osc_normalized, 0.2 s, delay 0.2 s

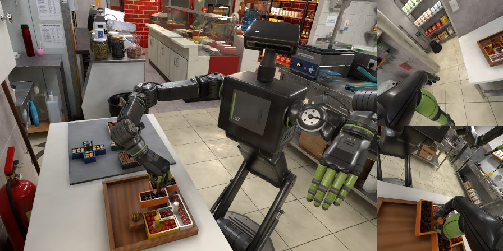R 479 -78 102, -1 3 -100, -57 82 3, 5, tips 15 35 124, 24 54 126, 6 57 125, -10 42 56, -22 42 51. L 344 363 304, 0 0 -100, -100 0 0, 96, tips 15 12 123, 21 -106 124, 4 -106 125, -13 -107 122, -28 -104 102. Base. Camera 909 440 684, -65 -60 -46, -70 71 7

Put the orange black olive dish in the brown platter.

[0.004, -0.001, -0.024, -0.001, 0.001, 0.007, 1.00, 0.000, 0.000, 0.000, 0.000, 0.000, 0.000, 0.000, 0.000, 0.000, 0.000, 0.000, 0.000, 0.000, 0.000, 0.000, 0.000, 0.000, 0.000, 0.000, 0.000, 0.000, -1.00, 0.000, 0.000, 0.000, 0.000, 0.000, 0.000, 0.000, 0.000, 0.000, 0.000, 0.000, 0.000, 0.000, 0.000, 0.000, 0.000, 0.000, 0.000]
